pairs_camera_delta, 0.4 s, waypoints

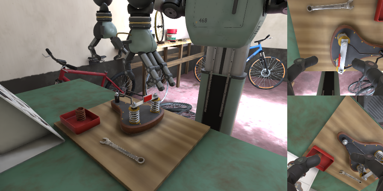R -153 -153 699, -1 92 39, 100 0 3, 50, tips 0 -34 132, 23 102 129, 0 34 135, -23 103 129. L -11 -47 507, -1 91 41, -70 -30 65, 59, tips 0 39 136, 23 -102 130, 0 -38 138, -23 -102 129. Base. Camera 368, 0 -92 -40

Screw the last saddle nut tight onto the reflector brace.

R: position x=+0 y=+0 z=-1 rotation rx=+0.2 ry=+0.0 rz=+0.2 grip=+9 thumb thumb_x=+0 thumb_y=-5 thumb_z=+5 index index_x=+0 index_y=+0 index_z=+0 middle middle_x=+0 middle_y=+4 middle_z=+4 ring ring_x=+0 ring_y=-1 ring_z=+0 | L: position x=+13 y=-10 z=-19 rotation rx=+0.2 ry=-36.4 rz=-16.5 grip=+1 thumb thumb_x=+0 thumb_y=+1 thumb_z=+1 index index_x=+0 index_y=-1 index_z=-1 middle middle_x=+0 middle_y=+0 middle_z=+1 ring ring_x=+0 ring_y=+0 ring_z=+0 | base forward=+0 left=+0 turn_left=+0.0
